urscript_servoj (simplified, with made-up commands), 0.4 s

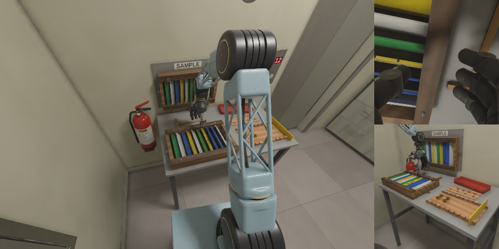R joints 1 34 2 99 -2 47 -13, 742 0 116, 1 0 -100, 97 24 1, 64, tips 0 -49 176, 30 38 178, 0 38 178, -30 38 178. Torso joints 487. Base. Camera 21 192 796, 71 -10 -70, -15 -99 0
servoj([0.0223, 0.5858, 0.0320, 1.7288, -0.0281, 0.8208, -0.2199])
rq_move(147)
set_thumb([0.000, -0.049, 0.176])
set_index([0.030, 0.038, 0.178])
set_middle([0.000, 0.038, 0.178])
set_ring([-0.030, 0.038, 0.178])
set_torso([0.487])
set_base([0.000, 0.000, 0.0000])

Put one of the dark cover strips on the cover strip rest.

servoj([-0.0547, 0.5963, 0.0036, 1.7604, -0.0052, 0.7809, -0.0497])
rq_move(164)
set_thumb([0.000, -0.042, 0.176])
set_index([0.030, 0.035, 0.178])
set_middle([0.000, 0.035, 0.178])
set_ring([-0.030, 0.035, 0.178])
set_base([0.000, 0.000, -0.0002])
